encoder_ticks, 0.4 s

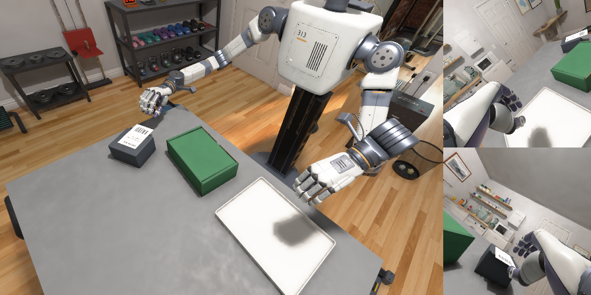R joints 7 44 -10 92 -51 15 97, 634 -320 109, 73 33 -59, 55 23 80, 29, tips 15 25 124, 21 69 125, 4 69 125, -13 70 122, -27 72 109. L joints 24 24 11 117 -135 94 172, 549 290 196, 21 -15 -97, -91 34 -25, 16, tips 15 -31 125, 21 -62 125, 4 -62 125, -13 -63 122, -28 -65 109. Torso joints 706. Base. Camera 930 329 655, -51 -45 -73, -72 69 8
2132,2545,1936,3097,1463,2224,3148,29,15,25,124,21,69,125,4,69,125,-13,70,122,-27,72,109,2320,2321,2178,3382,516,3113,4002,16,15,-31,125,21,-62,125,4,-62,125,-13,-63,122,-28,-65,109,706,0,0,2048

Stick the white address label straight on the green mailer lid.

2142,2470,1974,3020,1488,2297,3046,30,15,24,124,21,69,125,4,69,126,-13,70,122,-27,73,109,2312,2397,2279,3338,501,3104,3979,16,15,-30,125,21,-63,125,4,-62,126,-13,-62,121,-28,-65,109,706,0,0,2048
